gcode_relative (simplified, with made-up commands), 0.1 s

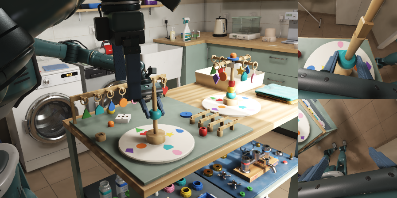R 339 -271 1237, 0 0 -100, 0 -100 0, 110. L 511 141 985, 7 -79 -60, -100 -9 0, 46. Base. Camera 252 -735 1372, 25 91 -34, 96 -28 -5

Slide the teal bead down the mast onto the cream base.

T2 G91 G1 X-0.1 Y-0.1 Z-13.7 A0.0 B0.0 C0.0 S36.1
